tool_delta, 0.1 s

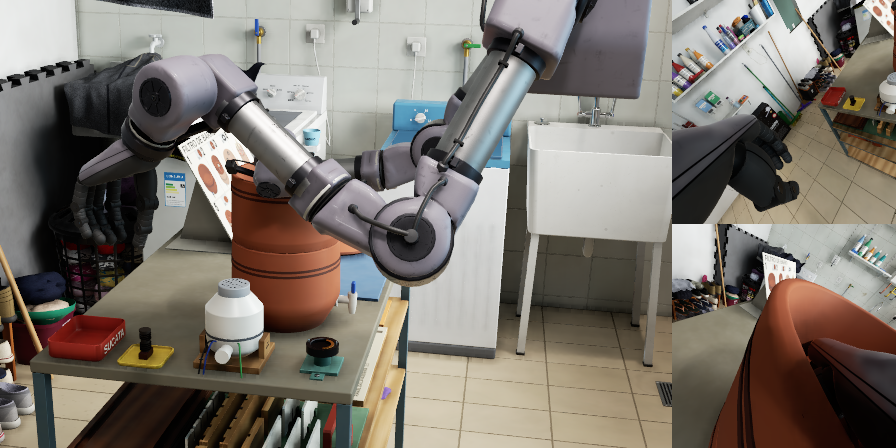R -135 572 1808, -12 99 0, 8 1 100, 22, tips 15 20 108, 23 72 109, 5 43 66, -12 41 59, -27 38 54. L -258 368 1139, 0 100 0, 82 0 -57, 24, tips 15 -27 125, 22 -67 126, 5 -67 125, -13 -66 121, -32 -68 109. Base. Camera 754, 1 29 96, 100 -2 0

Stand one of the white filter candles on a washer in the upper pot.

R505500461500500500501t500500500i500501500m500500506r500499505l500499504 L500500500500500500501i500499500m500499500r500500500l500500500
